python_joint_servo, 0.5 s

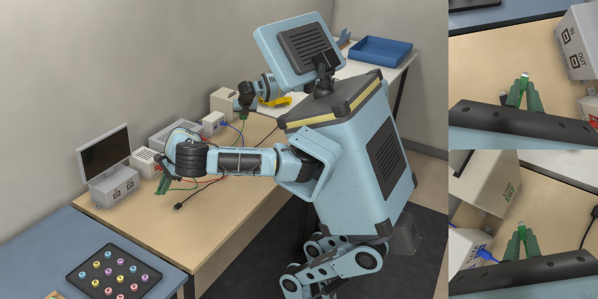R joints 108 39 -86 86 54 -91 -80, 631 -308 69, 29 -37 -88, -78 -62 0, 15. L joints 132 47 -120 101 69 -81 -60, 561 363 77, 22 43 -88, 89 -46 -1, 15. Torso joints 381. Base. Camera -364 1282 1076, 48 -69 -54, -82 -57 0
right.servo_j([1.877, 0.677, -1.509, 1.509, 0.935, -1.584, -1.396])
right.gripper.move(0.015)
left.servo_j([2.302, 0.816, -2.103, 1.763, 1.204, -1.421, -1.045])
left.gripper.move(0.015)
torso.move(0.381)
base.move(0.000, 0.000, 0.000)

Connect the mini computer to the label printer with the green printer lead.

right.servo_j([1.897, 0.857, -1.509, 1.669, 0.953, -1.432, -1.697])
right.gripper.move(0.000)
left.servo_j([2.326, 0.670, -2.095, 1.810, 1.188, -1.324, -1.211])
left.gripper.move(0.000)
torso.move(0.378)
